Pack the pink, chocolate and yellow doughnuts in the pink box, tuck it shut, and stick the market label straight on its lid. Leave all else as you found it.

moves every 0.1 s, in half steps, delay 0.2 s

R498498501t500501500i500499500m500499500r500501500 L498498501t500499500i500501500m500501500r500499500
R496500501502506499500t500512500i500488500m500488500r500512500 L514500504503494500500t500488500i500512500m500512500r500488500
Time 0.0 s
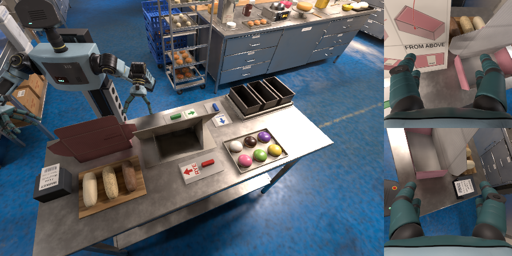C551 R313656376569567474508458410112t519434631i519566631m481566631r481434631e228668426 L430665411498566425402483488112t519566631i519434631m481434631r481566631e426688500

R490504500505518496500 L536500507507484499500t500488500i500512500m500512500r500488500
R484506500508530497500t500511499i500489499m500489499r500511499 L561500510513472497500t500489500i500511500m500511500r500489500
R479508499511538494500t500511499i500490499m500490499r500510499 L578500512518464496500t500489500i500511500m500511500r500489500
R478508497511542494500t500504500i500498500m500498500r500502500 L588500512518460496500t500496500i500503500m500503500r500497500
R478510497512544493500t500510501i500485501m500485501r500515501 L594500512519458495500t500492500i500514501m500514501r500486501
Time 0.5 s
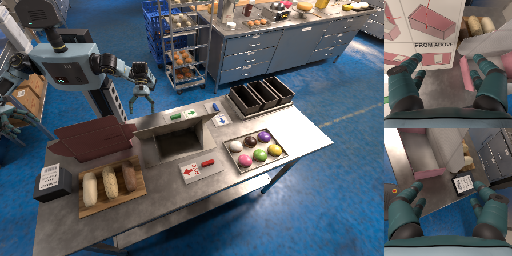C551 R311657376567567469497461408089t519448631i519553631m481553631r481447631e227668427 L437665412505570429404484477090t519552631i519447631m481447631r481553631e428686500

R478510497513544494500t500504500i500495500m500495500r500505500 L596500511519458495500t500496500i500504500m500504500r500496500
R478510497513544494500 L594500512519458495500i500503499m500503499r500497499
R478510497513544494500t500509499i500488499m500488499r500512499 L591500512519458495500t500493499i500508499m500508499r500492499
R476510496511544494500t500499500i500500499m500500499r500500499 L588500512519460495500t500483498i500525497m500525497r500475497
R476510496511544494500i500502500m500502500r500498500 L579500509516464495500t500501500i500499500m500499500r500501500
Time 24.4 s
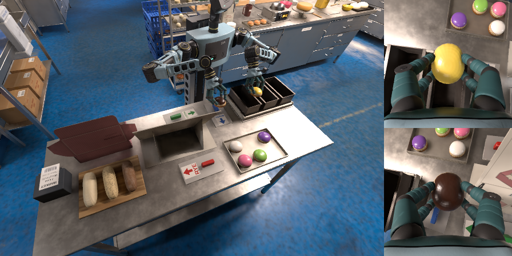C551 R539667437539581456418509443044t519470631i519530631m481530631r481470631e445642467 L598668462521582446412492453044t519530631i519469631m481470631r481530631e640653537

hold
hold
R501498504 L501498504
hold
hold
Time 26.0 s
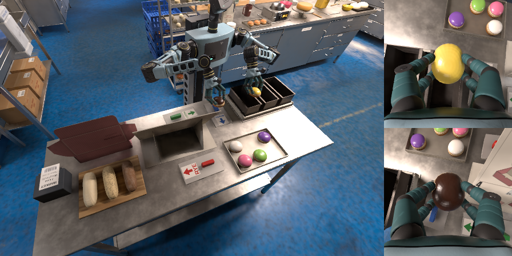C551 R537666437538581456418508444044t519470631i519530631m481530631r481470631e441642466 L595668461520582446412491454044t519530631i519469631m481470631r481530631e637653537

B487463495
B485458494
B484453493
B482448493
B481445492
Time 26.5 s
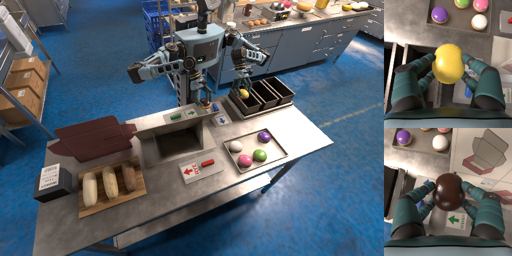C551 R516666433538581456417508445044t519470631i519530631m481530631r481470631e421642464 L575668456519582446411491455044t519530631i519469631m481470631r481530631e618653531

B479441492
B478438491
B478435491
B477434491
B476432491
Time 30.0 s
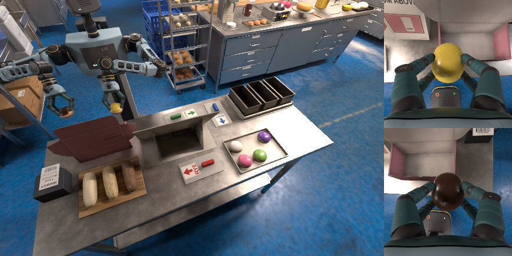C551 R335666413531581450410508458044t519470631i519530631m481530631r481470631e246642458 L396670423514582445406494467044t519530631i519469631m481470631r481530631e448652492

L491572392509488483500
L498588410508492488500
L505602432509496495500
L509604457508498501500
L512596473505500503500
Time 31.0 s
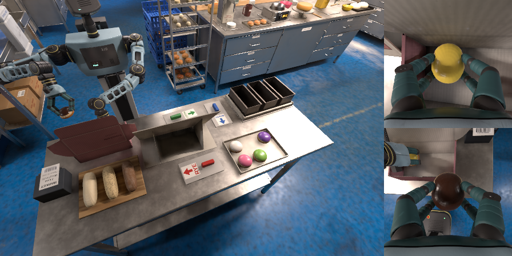C551 R335666413531581451410508458044t519470631i519530631m481530631r481470631e246642458 L396704392529587460410511458044t519530631i519469631m481470631r481530631e419655480

L502500503
hold
Lm500501500
Lt500502500i500498500m500498500r500502500
Lt500507500i500493500m500493500r500507500
Lt500510500i500490500m500490500r500511500
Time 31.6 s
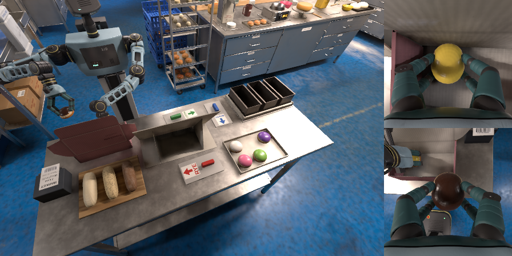C551 R335666413531581451410508458044t519470631i519530631m481530631r481470631e246642458 L396707392529587460410511458044t519530631i519469631m481470631r481530631e418656481

Lt500508500m500491500
hold
hold
Lm500499500
R504500499 L501494504
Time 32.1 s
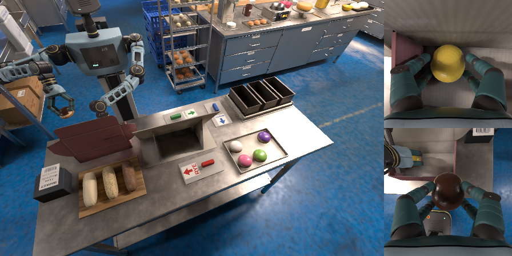C551 R335666413531581451410508458044t519470631i519530631m481530631r481470631e246642458 L396707392529587460410511458064t519540631i519460631m481460631r481540631e418656481

R524510481498502504500 L496468511
R543524458497506510500 L491436517
R567538437497508515500 L487404526e519472498
R580546421495510517500 L488388533498502501500e524470499
R587548416495512517500 L495388552495504504500
R587550416494512518500 L503396574493506508500
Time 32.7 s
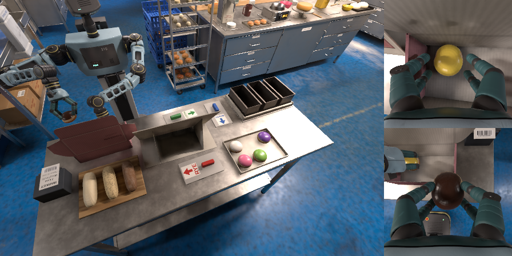C551 R340670407526582450408504460044t519470631i519530631m481530631r481470631e254645450 L394698394529587459410510458065t519541631i519459631m481459631r481541631e421653480

R583556419495512517500 L516412597489508512500
R577566424495510517500 L524426611487510513500
R562584436500508513500 L528440613486512514500
R543598451505504509500 L526448607487510513500
R524600466507502505500 L522458589489508512500
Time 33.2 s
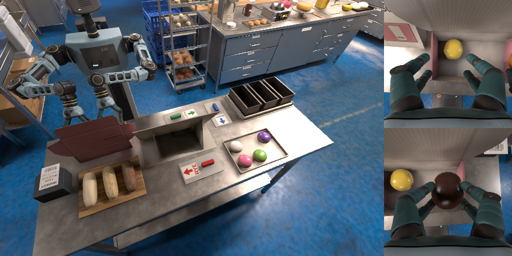C551 R357682388511584447406492468044t519470631i519530631m481530631r481470631e279650438 L395677409521585452407502463065t519541631i519459631m481459631r481541631e438651486

R511592476506500501500 L516466572492506509500
R504576486 L510480545497504505500
R503560490
R502536496
L500498503
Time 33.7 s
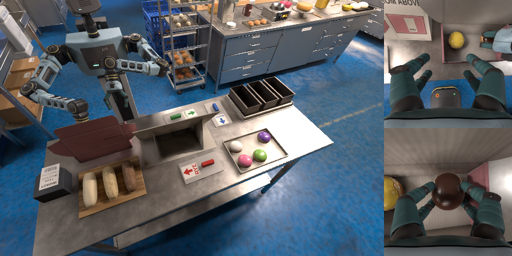C551 R363702380506587451405489469044t519470631i519530631m481530631r481470631e290656437 L400669426511581443405491469065t519541631i519459631m481459631r481541631e453653496

R500504503
hold
hold
hold
Rt500498500i500502500m500502500r500498500
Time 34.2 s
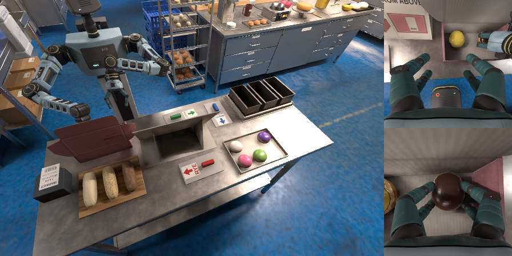C551 R364707379506587451405489469044t519470631i519530631m481530631r481470631e290658437 L400668427511582443405491469065t519541631i519459631m481459631r481541631e453653497

Rt500493500i500507500m500507500r500493500
Rt500490500i500510500m500510500r500490500
Rt500492500m500509500r500490500
Rm500505500r500491500
Rr500492500
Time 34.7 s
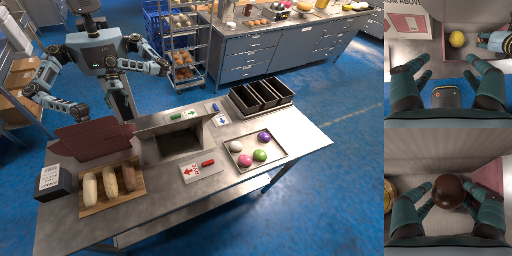C551 R364707379506587451405489469059t519462631i519538631m481538631r481464631e290658437 L400668427511582443405491469065t519541631i519459631m481459631r481541631e453653496

hold
R500494503r500494500 L504500505
R499470508 L531500516500496500500
R498440517r500497500 L562500533500492500500
R495408527r500502500 L594500548502486499500
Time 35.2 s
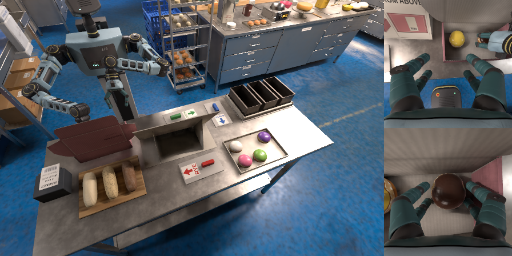C551 R364706379506587451405490469065t519459631i519540631m481541631r481456631e290658437 L400668427511582443405491469065t519541631i519459631m481459631r481541631e453653497

R496390537r500504500 L612500557502484499500
R491388550499498498500 L620500561503482498500e561506590
R487394564498498494500 L622500561503482498500
R482406581497496490500 L622502561503482498500
R477418590496494488500 L622502561503480498500
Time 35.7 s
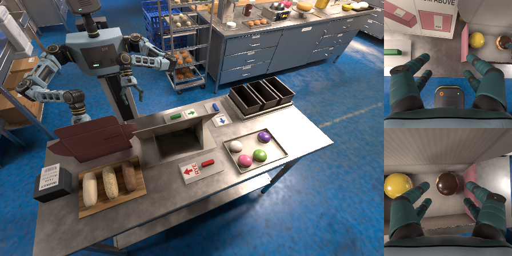C551 R363687386508586450406490469065t519459631i519541631m481541631r481458631e287652436 L421668437517582445409492460065t519541631i519459631m481459631r481541631e464653510

R475430594496494488500 L622502561503480498500
R476438593496494488500 L622500561503480498500
R481450579497494490500 L622500561502482496500
R484462561498496491500 L622500561502482496500
R489476537 L621500560503482498500
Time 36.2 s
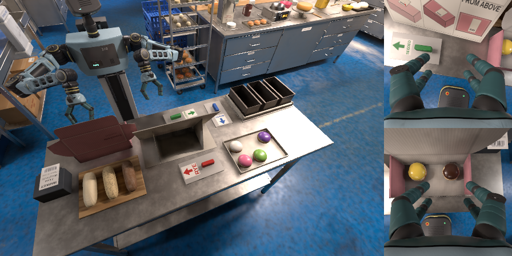C551 R359671405518583447406497465065t519459631i519541631m481541631r481459631e277648438 L448669450525583449415494447065t519541631i519459631m481459631r481541631e474651534

L621500560503482498500
L621502560503482498500
L620500561502482496500
L620500561503480498500
L620500561502480499500
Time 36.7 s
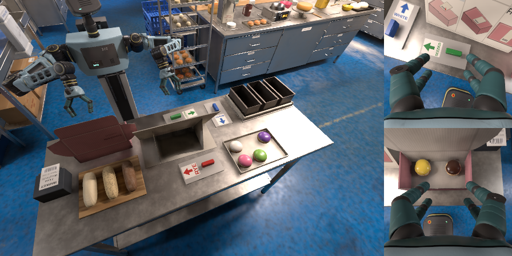C551 R357667411521582447407500464065t519459631i519541631m481541631r481459631e273646439 L475670462533583455423496437065t519541631i519459631m481459631r481541631e475642557

L620500561502482499500
L620500561502482496500
L620500561502482496500
L620500561502482496500
L616500559502482496500e494498512
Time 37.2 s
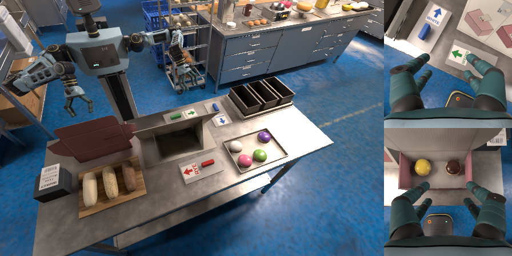C551 R357667411521582447407500464065t519459631i519541631m481541631r481459631e273646439 L501670475539583461432498427065t519541631i519459631m481459631r481541631e471633571

L607500555502482496500
L591498548502484499500
L570498537502488499500
L543498522
hold
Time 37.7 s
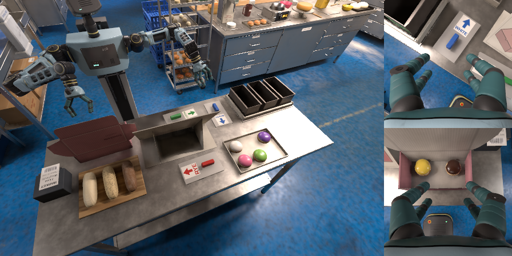C551 R357667411521582447407500464065t519459631i519541631m481541631r481459631e273647439 L525670486544583467441499419065t519541631i519459631m481459631r481541631e470632575

hold
hold
hold
hold
hold
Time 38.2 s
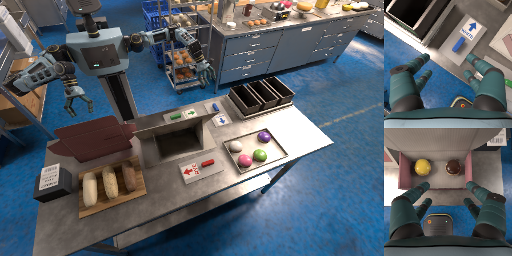C551 R357667411521582447407500464065t519459631i519541631m481541631r481459631e273647439 L529670488546583468443500418065t519541631i519459631m481459631r481541631e470632574

L494498499
hold
R496500501 L494498499
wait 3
B500501499
B500507494
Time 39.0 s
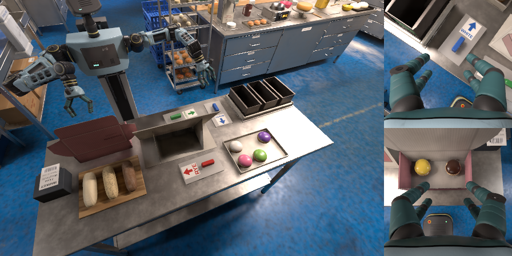C551 R357667411521582447407500464065t519459631i519541631m481541631r481459631e273647439 L529671488546583468443500418065t519541631i519459631m481459631r481541631e470632574

B501515487
B502523480
B503531474
B504539467
B505546461
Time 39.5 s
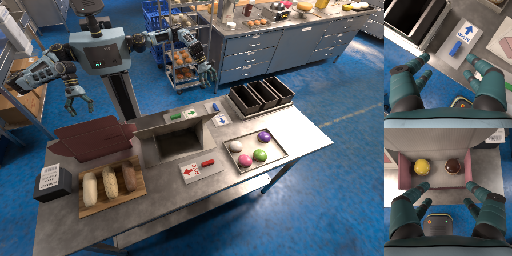C551 R358667412519582446405500468065t519459631i519541631m481541631r481459631e275647443 L533670482545583466439500420065t519541631i519459631m481459631r481541631e476632572

B506552456
B506557452
B507560448
B508563446
L498498501 B508565444
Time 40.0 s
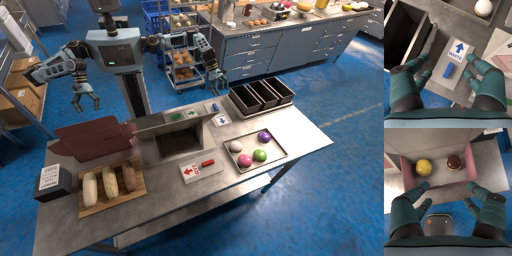C551 R364667418510582444402500482065t519459631i519541631m481541631r481459631e286647460 L547670460539583460428500431065t519541631i519459631m481459631r481541631e503632558

B508566443
B508565444
B508564446
B507561448
B506558450
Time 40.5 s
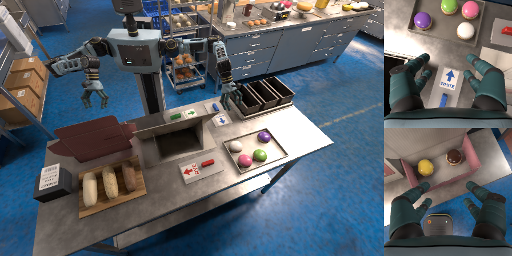C551 R372667424498582443400500503065t519459631i519541631m481541631r481459631e304647481 L561671428530583453415500447065t519541631i519459631m481459631r481541631e537632533

B506553455
B505547460
B504540466
B503533471
B502525478
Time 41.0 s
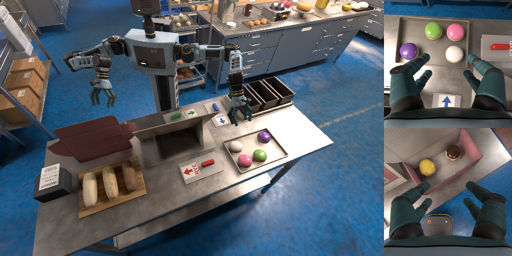C551 R380667427489582444402500519065t519459631i519541631m481541631r481459631e322647496 L566671401521583449408500461065t519541631i519459631m481459631r481541631e561632507

B501517485
B501508493
hold
hold
hold
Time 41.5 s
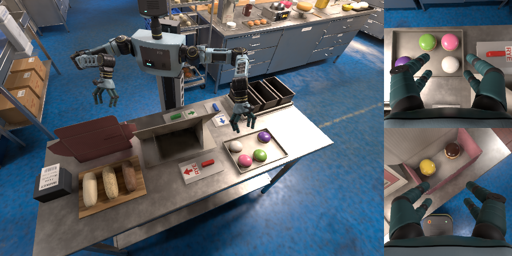C551 R382667428485582445403500525065t519459631i519541631m481541631r481459631e331647501 L567671391518583447406500467065t519541631i519459631m481459631r481541631e569632495

hold
hold
hold
hold
hold
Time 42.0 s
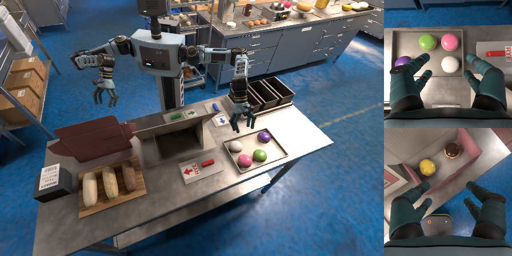C551 R382667428486582445403500525065t519459631i519541631m481541631r481459631e331647501 L567671391518583447406500467065t519541631i519459631m481459631r481541631e569632495

L503518488503500500500t500503500i500497500m500497500r500503500
L510540467507500502500
L515566448510498503500i500497500
L517578438511498504500
L517580438511498504500r500501500
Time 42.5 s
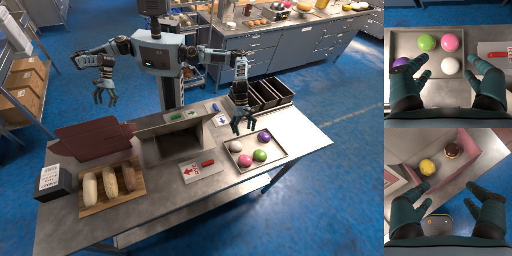C551 R382667429486582445403500525065t519459631i519541631m481541631r481459631e331647501 L568674388518584449406500467070t519543631i519457631m481457631r481543631e569634492

L515574442510498503500
L511560453508498501500
L508548465
L505528481
L501512492502500499500
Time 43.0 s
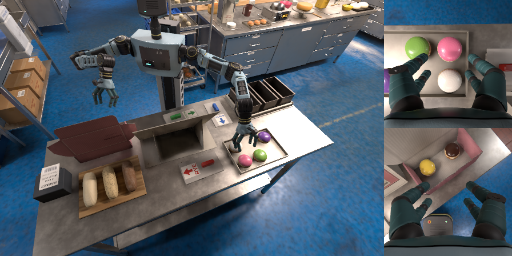C551 R382667428486582445403500525065t519459631i519541631m481541631r481459631e331647501 L571690375516589457406500465071t519544631i519456631m481456631r481544631e562646477

hold
L498498501500500500500
hold
L500502500
L505518491503500500500
L509538480506500501500
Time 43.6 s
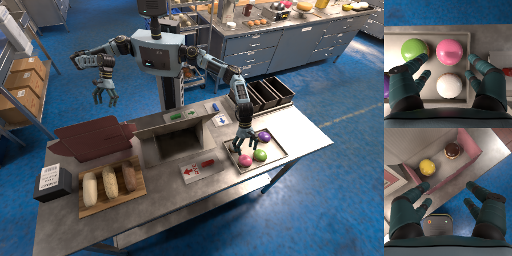C551 R382667428486582445403500525065t519459631i519541631m481541631r481459631e331647501 L572693373516589458406500465071t519544631i519456631m481456631r481544631e560648473

L510552474
L509556473503500500500
L507552477
L506546482
L504530489
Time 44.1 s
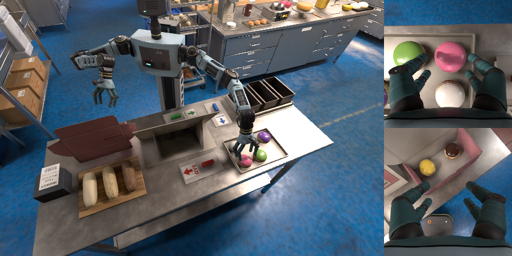C551 R382667428486582445403500525065t519459631i519541631m481541631r481459631e331647501 L574701368515591460406500465071t519544631i519456631m481456631r481544631e555652467

hold
hold
hold
hold
Lt500489500i500511500m500511500r500489500
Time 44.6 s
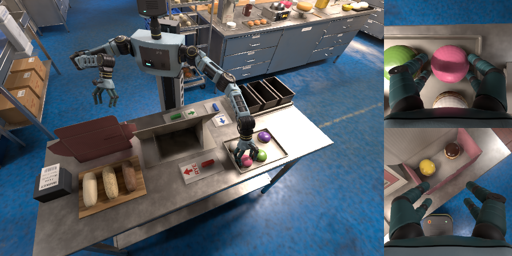C551 R382667428486582445403500525065t519459631i519541631m481541631r481459631e331647501 L575708366515591460406500465071t519544631i519456631m481456631r481544631e551654463

Lt500497500i500505500m500505500r500495500
Lt500497500i500507500m500507500r500493500
Lt500496499i500507499m500507499r500493499
hold
Lt500495499i500506499m500506499r500494499
L498480504t500495500i500506500m500506500r500494500
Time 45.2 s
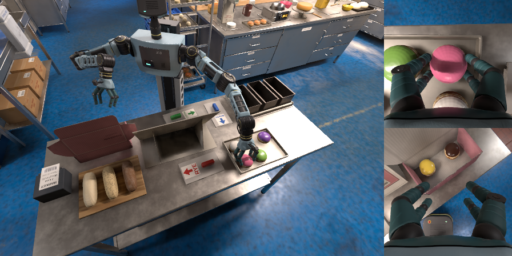C551 R382667428486582445403500525065t519459631i519541631m481541631r481459631e331647501 L575708366515591460406500465058t519538631i519464631m481464631r481537631e551654463

L498450504i500506500m500506500r500494500
L495418504t500496500i500506500m500506500r500494500
L490398503t500496500i500506500r500494500
L478386502498502501500i500504500r500496500
L463380499498506501500
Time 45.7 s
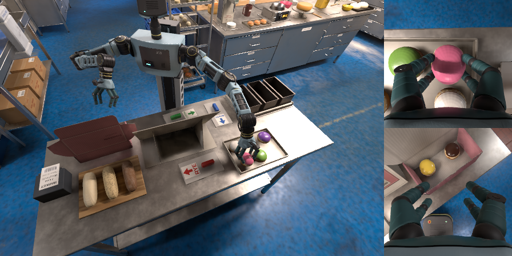C551 R382667428486582445403500525065t519459631i519541631m481541631r481459631e331647501 L575701366515591460406500465047t519532631i519469631m481470631r481531631e552652463

L446378497497510502500m500502500
L435376495497512502500i500502500
L429376495497512502500r500498500
L428374496497512500500i500501500m500501500
L425376498496512501500
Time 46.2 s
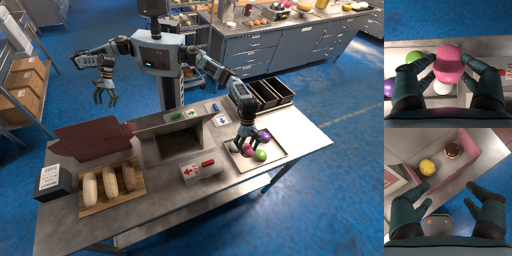C551 R382667428486582445403500525065t519459631i519541631m481541631r481459631e331647501 L567676365512590458405499470043t519530631i519471631m481471631r481530631e552645462

L422380501496512501500t500499500r500499500
L415384509497514502500
L408392516497514502500
L401400527497516502500
L395412538496516501500
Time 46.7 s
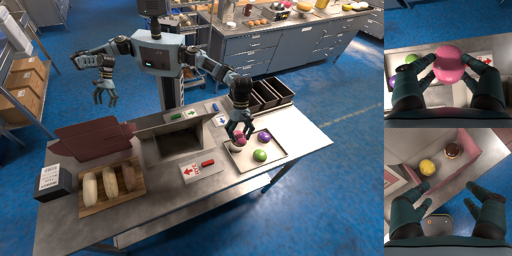C551 R382667428486582445403500525065t519459631i519541631m481541631r481459631e331647501 L551651364507589455402497479044t519530631i519470631m481470631r481530631e547637457

L389424547496516501500
L384436556495516504500
L382450563495518504500
L381460569497518502500
L382468573497518502500e502484503
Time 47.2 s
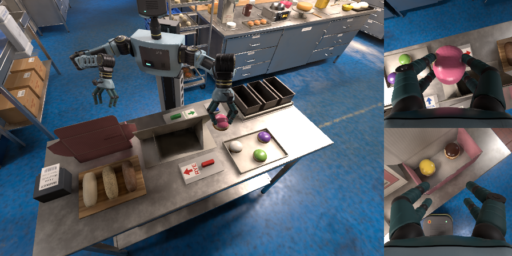C551 R382667428486582445403500525065t519459631i519541631m481541631r481459631e331647501 L528632371501587451401496490044t519530631i519470631m481471631r481530631e544633455

L380470574498516504500e503470508
L379474576498516504500e501464507
L379480576498518504500e495468504
L378490574498518504500e485474494
L376502572498518504500
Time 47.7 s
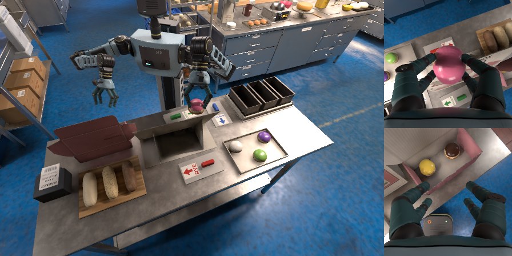C551 R382667428486582445403500525065t519459631i519541631m481541631r481459631e331646501 L503624386494585448400495502044t519530631i519470631m481471631r481530631e544629456

L375520568498518504500
L379538563498520504500
L383558555498518504500
L389574550498518504500
L394584543498516504500
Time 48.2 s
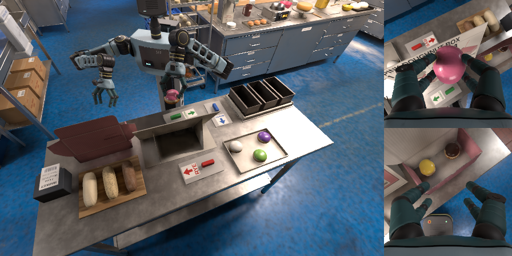C551 R382667428486582445403500525065t519459631i519541631m481541631r481459631e331646501 L477625401487584447401494515044t519530631i519470631m481471631r481530631e540626453

L400588541498516504500
L410580535498514504500
L427568530498512504500
L449546523498510504500
L473526514
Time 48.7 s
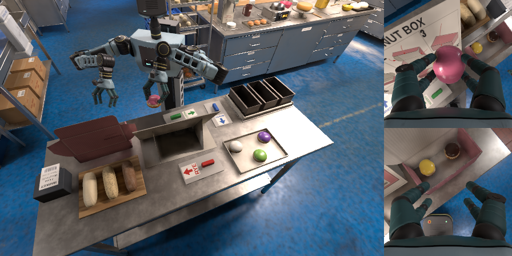C551 R382667428486582445403500525065t519459631i519541631m481541631r481459631e331646501 L455642410479582447404493526044t519530631i519470631m481471631r481530631e533632448

hold
hold
hold
hold
hold
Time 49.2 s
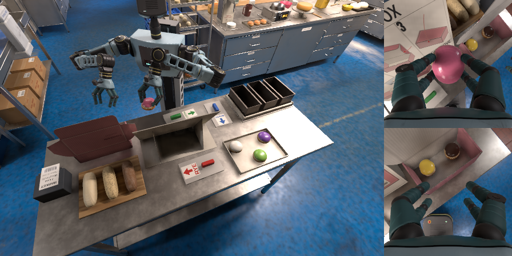C551 R382667428486582445403500525065t519459631i519541631m481541631r481459631e331646501 L448648412476581447405491530044t519530631i519470631m481471631r481530631e531634447

hold
L504500502
hold
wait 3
B500498501
B500493505
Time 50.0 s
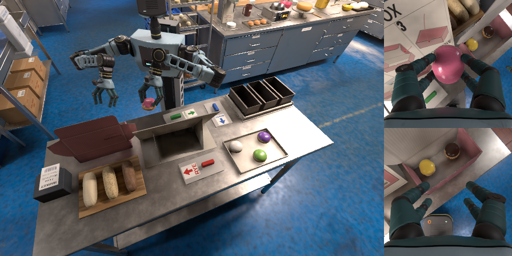C551 R382667428486582445403500525065t519459631i519541631m481541631r481459631e331646501 L448648412476581447405491530044t519530631i519470631m481471631r481530631e531634447

B500485510
B501477516
B501469521
B502461526
B502454531
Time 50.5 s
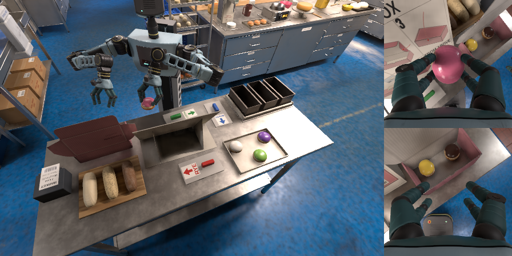C551 R379667428487582444402500521065t519459631i519541631m481541631r481459631e326646499 L446648414477581446404491527044t519530631i519470631m481471631r481530631e528634451

B503449535
B503444538
B503439541
B503434545
B504431547
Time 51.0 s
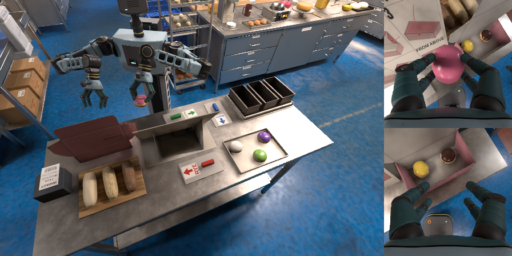C551 R368667424494582443400500509065t519459631i519541631m481541631r481459631e308646489 L436648418484581444402491515044t519530631i519470631m481471631r481530631e514634464

B505429548
B505429548
B504429549
B504430548
B504431547
